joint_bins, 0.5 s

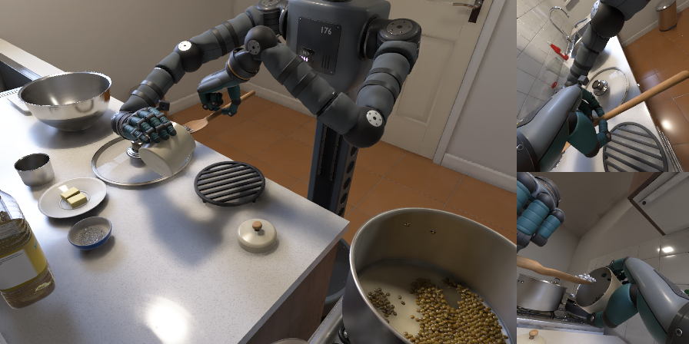R joints 73 25 -103 35 -146 -79 -107, 561 -46 1034, 6 95 -31, 24 28 93, 74, tips 15 2 124, 21 90 125, 4 92 125, -13 92 121, -27 89 109. L joints 67 15 -53 105 73 -84 0, 390 -80 1023, 0 -4 -100, -22 97 -4, 0, tips 17 -36 105, 19 -55 107, 6 -45 63, -10 -43 56, -22 -42 51. Torso joints 736. Camera 914 475 1418, -62 -51 -59, -65 76 2

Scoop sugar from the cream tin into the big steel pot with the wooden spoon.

128 128 128 128 128 128 128 157 128 128 128 128 128 128 128 128 128 128 128 128 128 128 128 128 128 128 133 128 127 134 0 129 129 129 128 128 127 128 128 128 128 128 128 128 128 128 128
